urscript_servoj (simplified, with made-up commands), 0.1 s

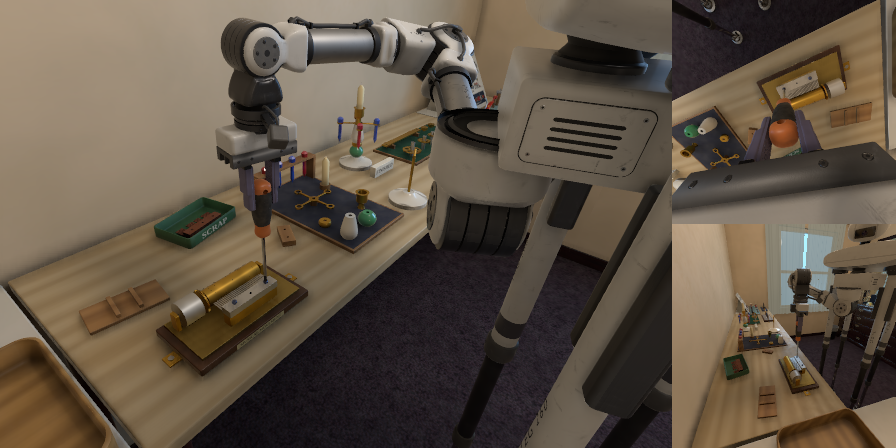R joints 78 108 -70 133 116 -92 -92, 559 -39 1036, 1 -1 -100, 50 87 0, 31. Torso joints 628. Base. Camera 277 458 1348, 25 -81 -54, -95 -32 5
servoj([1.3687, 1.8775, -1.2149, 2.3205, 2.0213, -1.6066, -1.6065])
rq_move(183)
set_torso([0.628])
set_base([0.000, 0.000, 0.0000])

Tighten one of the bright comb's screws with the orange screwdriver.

servoj([1.3744, 1.9083, -1.2305, 2.3173, 2.0324, -1.5826, -1.0783])
rq_move(255)
set_base([0.000, 0.000, 0.0001])
